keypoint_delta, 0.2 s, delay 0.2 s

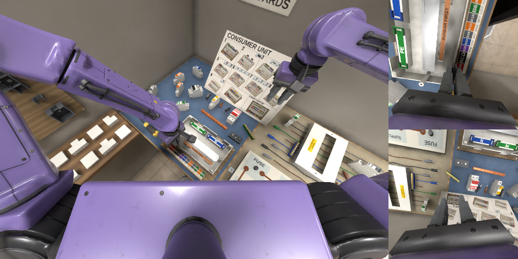R 291 368 305, 0 100 0, -94 0 35, 28. L -83 540 206, 0 100 0, -65 0 -76, 11. Base. Head 0 64. Camera 615, 0 90 44, 100 0 0

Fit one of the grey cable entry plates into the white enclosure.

R500500500 L501512500506500508493500492 B500500500
